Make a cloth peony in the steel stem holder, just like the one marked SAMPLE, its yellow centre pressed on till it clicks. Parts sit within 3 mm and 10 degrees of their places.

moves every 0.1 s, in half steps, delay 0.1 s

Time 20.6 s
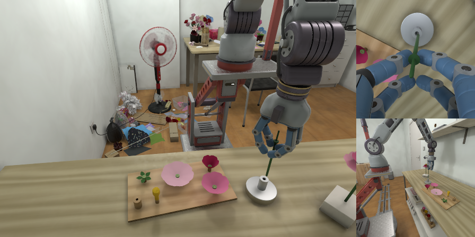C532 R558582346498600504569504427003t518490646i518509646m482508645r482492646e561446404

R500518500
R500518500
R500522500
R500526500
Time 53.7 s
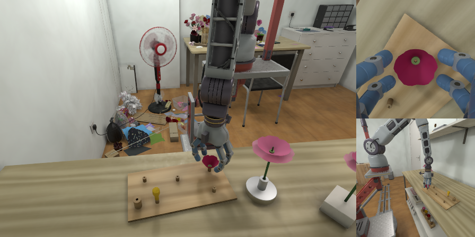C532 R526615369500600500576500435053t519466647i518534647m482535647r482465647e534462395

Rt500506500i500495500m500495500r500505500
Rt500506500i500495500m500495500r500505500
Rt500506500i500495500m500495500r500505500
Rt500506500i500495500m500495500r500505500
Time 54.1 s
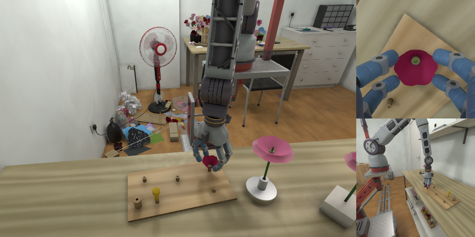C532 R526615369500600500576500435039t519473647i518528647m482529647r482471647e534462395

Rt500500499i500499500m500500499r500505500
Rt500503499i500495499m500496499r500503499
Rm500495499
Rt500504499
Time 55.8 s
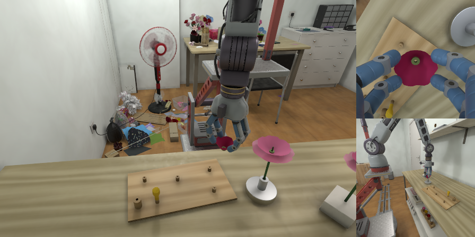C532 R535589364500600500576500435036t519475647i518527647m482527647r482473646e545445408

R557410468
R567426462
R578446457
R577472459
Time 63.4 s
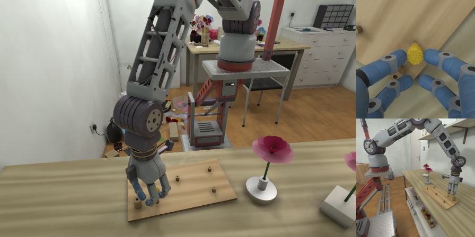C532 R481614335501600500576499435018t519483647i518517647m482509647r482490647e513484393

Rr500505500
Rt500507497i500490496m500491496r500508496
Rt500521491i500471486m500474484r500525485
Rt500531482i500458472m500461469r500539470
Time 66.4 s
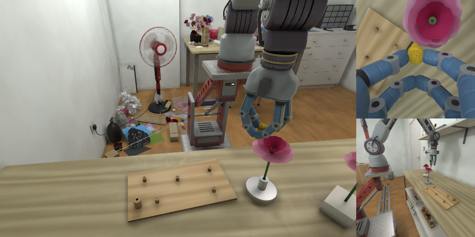C532 R552565346499600500576500435012t519486645i518515646m482504645r482495645e558438414

R546506506
R526516502
hold
R502504501
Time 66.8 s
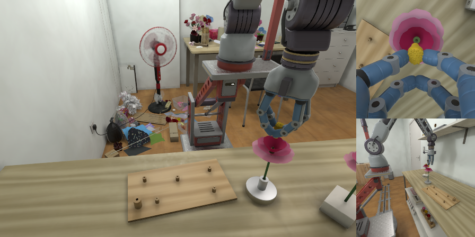C532 R558567346500600500576500435012t519486645i518515646m482504645r482495645e561438413

hold
hold
R501514498
R502526496497500501500
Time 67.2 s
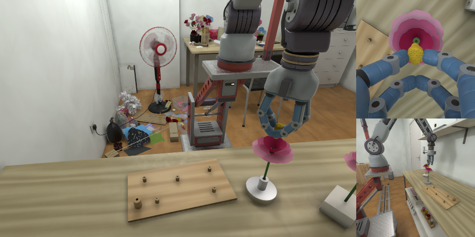C532 R558567346500600500576500435012t519486645i518515646m482504645r482495645e561438413

R502528496
R502522501499500502500
R501518498499500502500
R500514500
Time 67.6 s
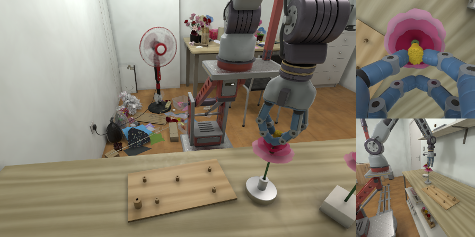C532 R559573346499600499576500435012t519486645i518515646m482504645r482495645e561441410

R500512500
R503510499
R505508498
R505506498
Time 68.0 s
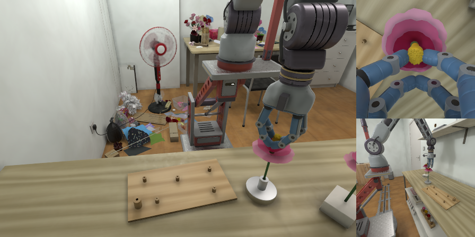C532 R559575346499600499576500435012t519486645i518515646m482504645r482495645e561442409

R503508499
R500510500
R500512500
R500514500
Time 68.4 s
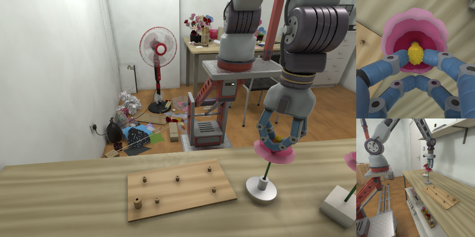C532 R560577346499600499576500435012t519487645i518515646m482504645r482495645e561442408

R500514500t499531482
R499512502
R499504502
R499498502
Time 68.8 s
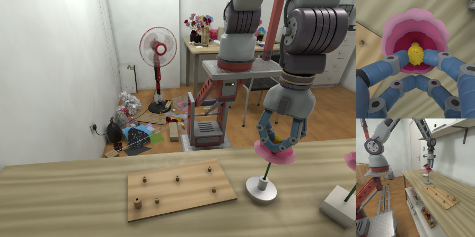C532 R560577345499600499576500435012t518487645i518515646m482504645r482495645e561443408

R499498502
R500498500
hold
hold
R500496500t501530483i500457470m500461469r500538470
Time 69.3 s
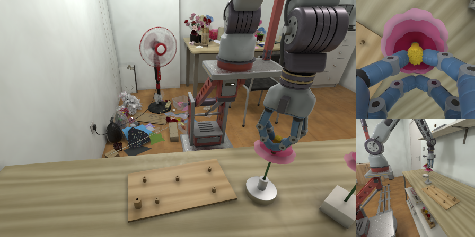C532 R560577346499600499576500435012t518486645i518514646m482504645r482495645e561442408

R500494500t501524488i500464478m500468477r500532478
R500492500t500518492i500471486m500475485r500524486
R500492500t500512496i500479491m500483491r500517492
R500492500t500510496i500483493m500486493r500513494
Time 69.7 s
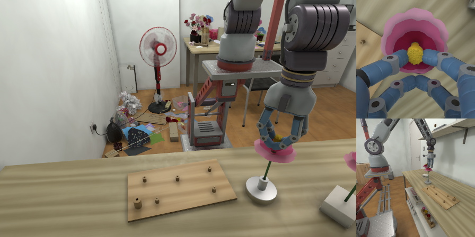C532 R560575346499600499576500435013t518485646i518515646m482504645r482495645e561441409

R500494500t500508497i500486495m500489495r500510495
R500496500t500507497i500489496m500491496r500508496
Rt500506498i500490497m500492497r500507497
Ri500491497m500494497r500506497
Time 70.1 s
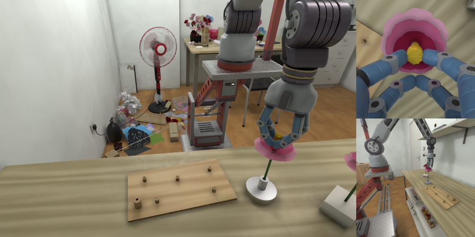C532 R560574346499600499576500435014t519484647i518515646m482505646r482494646e561441409

Rt500505498i500492497r500506498
Ri500493497m500495497r500505498
R500504500t500505499m500495498
R499506497498500499500r500504498
R499508497t500504499i500494498m500496498
R501508498499500497500
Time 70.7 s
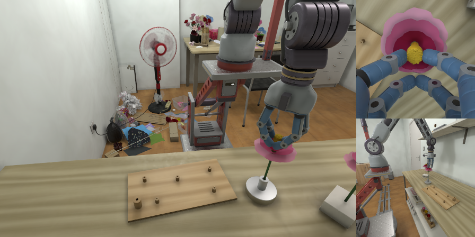C532 R559575345499600498576499435015t519484647i518515646m482506646r482493646e561441409

R503508499
R500506500t500503499i500495498m500497499r500503499
R500504500t500501500i500498500m500499500r500501500
Rt500499500i500501500m500501500r500499500
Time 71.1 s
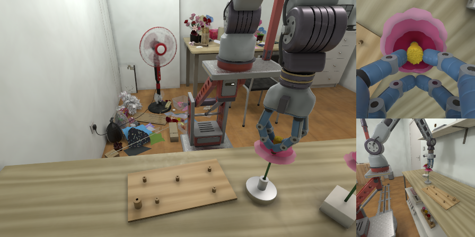C532 R560576345500600498576499435017t519483647i518516647m482507646r482493646e561442408

hold
Rt500499500i500501500r500499500
Rt500499500i500501500m500501500r500499500
Rt500497500i500503500m500503500r500497500
Rt500494500i500506500m500509500r500491500
Rm500513500r500488500
Rt500498500i500503500
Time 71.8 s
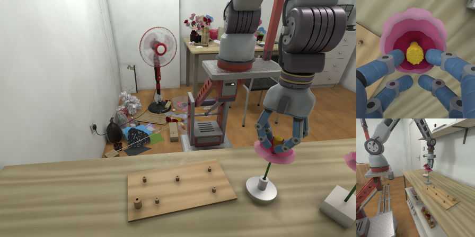C532 R560577345500600498576499435029t519477647i518522647m482515646r482484646e561442408

Rt500501500i500500499r500494501
Ri500499500
Rt500500499i500501500m500503500r500497500
R500498500t500496499i500504500m500506500r500495500
R500496500i500504500r500495500
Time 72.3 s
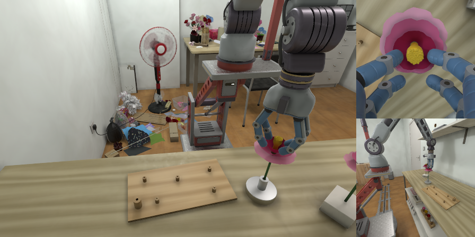C532 R560577345500600498576499435029t519477647i518523647m482522646r482478646e561442408

R500492500t500497500
R500492500
hold
hold
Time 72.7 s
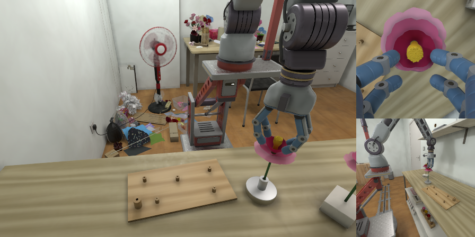C532 R560575345500600498576499435036t519474646i518526647m482527646r482474647e561441409

R500500500
hold
R500498500
R500486500
R500470500t500498500i500502500m500502500r500498500
R501450503t500494500i500506500m500505500r500495500
R501434507t500491500i500509500m500508500r500492500
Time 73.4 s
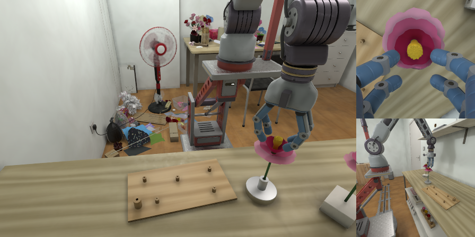C532 R560571345500600498576499435038t519473647i518527647m482528646r482473647e561439412

R501424528t500491500i500510500m500510500r500490500
R501428550t500494500m500507500
R502442571500500500500
R503458578
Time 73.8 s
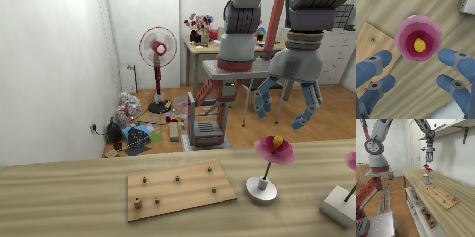C532 R560556353500600497576498435058t519463647i518537647m482537646r482463647e562429427

R502470566
R501480546
R502492521
R501496507
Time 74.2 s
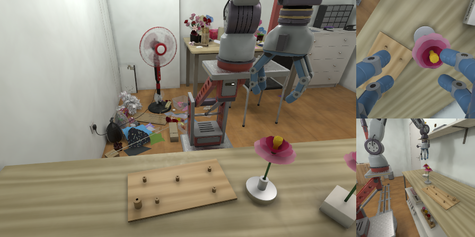C532 R560551364500600497576498435059t519462647i518538647m482538646r482462647e562424436

R500500500
hold
hold
hold
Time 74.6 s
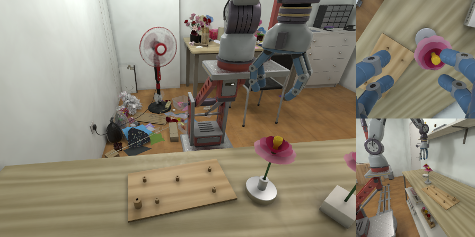C532 R560550365500600497576498435059t519462647i518538647m482538646r482462647e562424437

hold
hold
hold
hold
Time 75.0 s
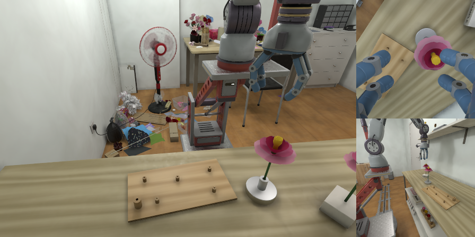C532 R560550365500600498576498435059t519462647i518538647m482538646r482462647e562424437

done
